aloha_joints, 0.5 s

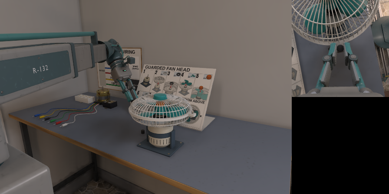R joints -20 92 95 95 -31 -108 114, 639 95 181, -9 -56 -83, -99 17 0, 14. Torso joints 677. Base. Camera 0 -428 412, 79 56 -27, 57 -82 -2
[-0.349, 1.605, 0.095, 0.095, -0.540, -1.880, 1.992, 0.15, 0.677, 0.000, 0.000, 0.000]

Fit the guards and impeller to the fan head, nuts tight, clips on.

[-0.347, 1.604, 0.095, 0.095, -0.537, -1.879, 1.991, 0.31, 0.678, 0.000, 0.000, 0.000]
